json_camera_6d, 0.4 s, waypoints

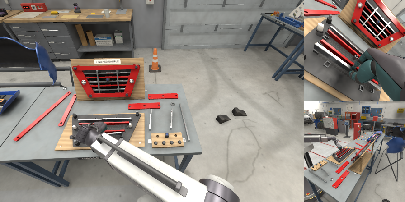R -322 207 835, 0 69 73, -5 -73 69, 0, tips 15 38 122, 16 58 121, 7 33 70, -8 28 64, -17 31 57. Base. Head -3 47. Camera 803, 0 -68 -73
{"arm": {"position": [-0.322, 0.207, 0.835], "rotation": [-0.999, 0.039, -0.031, -0.049, -0.726, 0.685], "gripper": 0.000, "thumb": [0.015, 0.038, 0.122], "index": [0.016, 0.058, 0.121], "middle": [0.007, 0.033, 0.070], "ring": [-0.008, 0.028, 0.064], "little": [-0.017, 0.031, 0.057]}, "base": [0.000, 0.000, 0.000], "head": [-0.053, 0.818]}

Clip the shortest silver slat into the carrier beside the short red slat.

{"arm": {"position": [-0.322, 0.208, 0.837], "rotation": [-0.999, 0.042, -0.033, -0.053, -0.726, 0.685], "gripper": 0.000, "thumb": [0.018, 0.048, 0.117], "index": [0.017, 0.049, 0.119], "middle": [0.007, 0.032, 0.070], "ring": [-0.008, 0.028, 0.064], "little": [-0.017, 0.031, 0.057]}, "base": [0.000, 0.000, 0.000], "head": [-0.053, 0.818]}
